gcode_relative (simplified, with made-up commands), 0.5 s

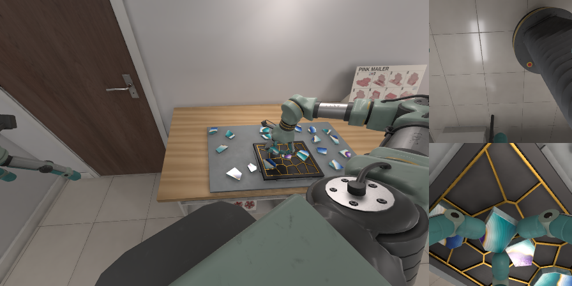R 330 -519 56, 0 1 -100, -18 -98 -1, 35, tips 0 -24 132, 23 13 132, -22 13 132. L 394 220 316, 0 0 -100, 0 -100 0, 142, tips 0 82 147, 71 -41 147, -71 -41 147. Base. Head -31 48. Camera 92 -42 612, 57 -34 -75, -51 -86 0

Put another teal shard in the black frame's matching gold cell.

T1 G91 G1 X-25.5 Y-60.8 Z-10.0 A-0.3 B0.4 C18.5 S20.2
